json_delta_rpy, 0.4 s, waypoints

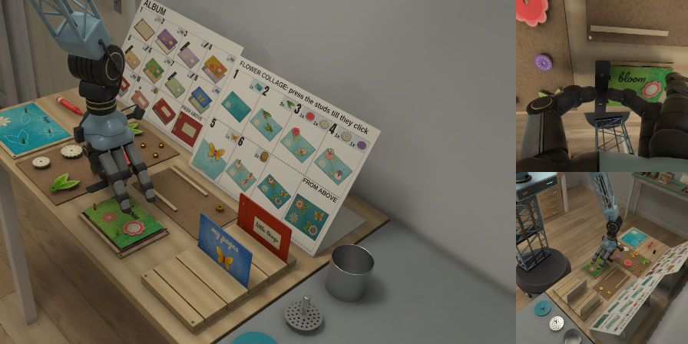R 748 59 882, -2 -8 -100, -14 -99 8, 14, tips 0 -21 158, 30 111 168, 0 17 161, -30 110 168. Base. Camera 110 -757 1666, 67 45 -59, 61 -79 10

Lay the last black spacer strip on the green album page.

{"arm": {"position": {"x": -22.7, "y": -16.7, "z": -18.0}, "rotation": {"roll": 0.1, "pitch": -0.7, "yaw": -0.5}, "grip": 0.00, "thumb": {"thumb_x": 0.0, "thumb_y": 2.5, "thumb_z": -1.1}, "index": {"index_x": 0.0, "index_y": -0.4, "index_z": 0.2}, "middle": {"middle_x": 0.0, "middle_y": -3.8, "middle_z": -1.6}, "ring": {"ring_x": 0.0, "ring_y": 0.1, "ring_z": -0.1}}, "base": {"forward": -0.2, "left": 0.0, "turn_left": 0.0}}
